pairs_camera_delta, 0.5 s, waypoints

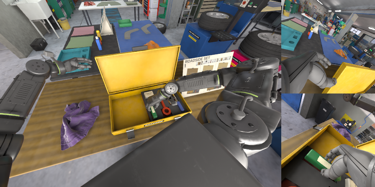R 76 99 617, 1 63 78, -98 17 -12, 22, tips 12 21 104, 21 55 106, 6 56 105, -9 36 47, -18 35 43. L -286 -163 521, 92 5 38, 26 67 -70, 38, tips 13 -14 104, 20 -64 105, 5 -65 105, -8 -34 55, -18 -33 50. Base. Head -31 54. Camera 1413, 0 -59 -81

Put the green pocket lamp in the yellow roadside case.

R: position x=+0 y=+5 z=+9 rotation rx=+2.8 ry=-0.5 rz=+0.4 grip=-1 thumb thumb_x=+0 thumb_y=-1 thumb_z=+0 index index_x=+0 index_y=+1 index_z=+0 middle middle_x=+0 middle_y=+1 middle_z=+0 ring ring_x=+0 ring_y=-1 ring_z=+0 little little_x=+1 little_y=-1 little_z=+1 | L: position x=+0 y=+0 z=+0 grip=-1 thumb thumb_x=+0 thumb_y=+0 thumb_z=+0 index index_x=+0 index_y=+0 index_z=+0 middle middle_x=+0 middle_y=+0 middle_z=+0 ring ring_x=+0 ring_y=+0 ring_z=+0 little little_x=+0 little_y=+0 little_z=+0 | base forward=+0 left=+0 turn_left=+0.0
